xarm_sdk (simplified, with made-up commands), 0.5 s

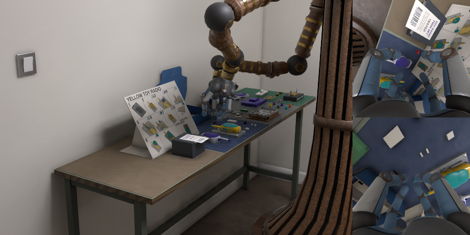R 522 70 66, 0 0 -100, -20 98 0, 30, tips 0 -24 179, 25 0 179, 0 25 179, -25 0 179. L 392 353 168, 33 12 -94, 22 96 20, 80, tips 0 50 179, 50 0 179, 0 -50 179, -50 0 179. Base. Camera -689 2228 783, 54 -79 -28, -83 -56 -1
right.set_servo_cartesian([521.9, 70.0, 65.5, 179.9, -0.2, -168.2])
right.set_gripper_position(129)
right.move_thumb(0.0, -24.4, 179.2)
right.move_index(25.0, 0.2, 179.1)
right.move_middle(0.0, 24.9, 179.1)
right.move_ring(-24.8, 0.3, 179.3)
left.set_servo_cartesian([391.6, 353.1, 167.5, 168.0, 16.7, 163.6])
left.set_gripper_position(347)
left.move_thumb(0.0, 49.7, 178.9)
left.move_index(49.6, 0.4, 178.9)
left.move_middle(-0.1, -49.7, 179.0)
left.move_ring(-49.7, -0.2, 178.9)
base.move(0.0, 0.0, 0.0)

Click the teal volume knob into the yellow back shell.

right.set_servo_cartesian([523.6, 68.8, 52.0, 179.9, 0.0, -167.3])
right.set_gripper_position(128)
right.move_index(25.0, 0.5, 178.9)
right.move_middle(0.0, 24.6, 178.9)
right.move_ring(-24.8, 0.6, 179.2)
left.set_servo_cartesian([390.7, 353.3, 167.6, 168.1, 16.8, 163.6])
left.set_gripper_position(346)
left.move_thumb(0.0, 49.0, 178.8)
left.move_index(49.3, 0.5, 178.8)
left.move_middle(-0.1, -49.4, 178.9)
left.move_ring(-49.8, -0.1, 178.8)
